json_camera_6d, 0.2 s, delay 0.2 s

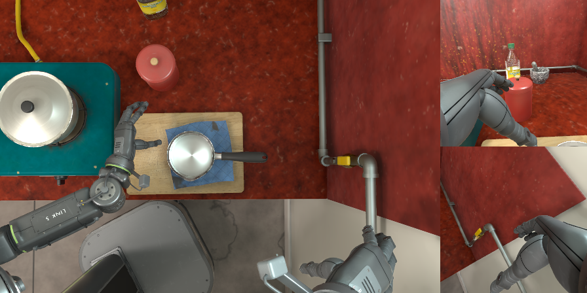R 158 139 500, -1 4 100, 88 -47 3, 81, tips 13 -10 103, 18 89 104, 3 90 105, -11 90 102, -24 88 86. L -168 -55 910, 55 -41 73, 32 91 28, 81, tips 13 10 103, 18 -88 105, 4 -89 105, -11 -90 102, -23 -87 86. Camera 1700, 1 -4 -100
{"right": {"position": [0.158, 0.139, 0.500], "rotation": [-0.467, -0.884, 0.032, 0.884, -0.466, 0.033], "gripper": 0.081, "thumb": [0.013, -0.010, 0.103], "index": [0.018, 0.089, 0.104], "middle": [0.003, 0.090, 0.105], "ring": [-0.011, 0.090, 0.102], "little": [-0.024, 0.088, 0.086]}, "left": {"position": [-0.168, -0.055, 0.910], "rotation": [0.775, -0.079, -0.627, 0.316, 0.908, 0.276], "gripper": 0.081, "thumb": [0.013, 0.010, 0.103], "index": [0.018, -0.088, 0.105], "middle": [0.004, -0.089, 0.105], "ring": [-0.011, -0.090, 0.102], "little": [-0.023, -0.087, 0.086]}}

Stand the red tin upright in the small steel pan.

{"right": {"position": [0.158, 0.139, 0.500], "rotation": [-0.467, -0.883, 0.031, 0.884, -0.467, 0.032], "gripper": 0.081, "thumb": [0.013, -0.010, 0.103], "index": [0.018, 0.089, 0.104], "middle": [0.003, 0.090, 0.105], "ring": [-0.011, 0.090, 0.102], "little": [-0.024, 0.088, 0.086]}, "left": {"position": [-0.198, -0.111, 0.915], "rotation": [0.564, -0.309, -0.766, 0.596, 0.794, 0.119], "gripper": 0.081, "thumb": [0.013, 0.010, 0.103], "index": [0.018, -0.090, 0.104], "middle": [0.004, -0.089, 0.105], "ring": [-0.011, -0.090, 0.102], "little": [-0.023, -0.088, 0.086]}}
